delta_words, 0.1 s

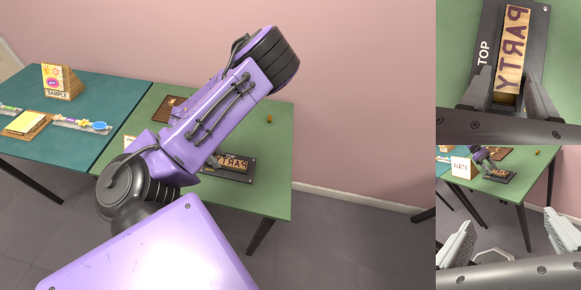R 341 383 -70, -40 43 81, 91 6 41, 94. L 1 617 417, 51 85 -13, -25 0 -97, 47. Base. Head 56 52. Camera 1493, 0 79 62, 100 0 0

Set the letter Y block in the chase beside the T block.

R right 0 L up 4 open 1 B500500500 E500500
